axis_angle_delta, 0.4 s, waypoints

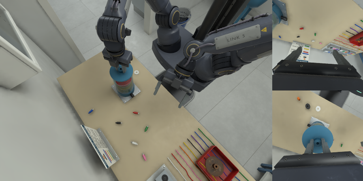R 481 -76 234, 0 0 -100, -48 88 0, 26. L 402 165 206, 60 23 -77, -36 93 -1, 110. Base. Camera 619 238 746, -22 -33 -92, -79 62 -3

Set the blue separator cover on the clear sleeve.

right position: 0.0 0.0 -1.0; rotation: 0.82 -0.49 0.31 0.1; gripper: 0.0
left position: 0.0 0.0 0.0
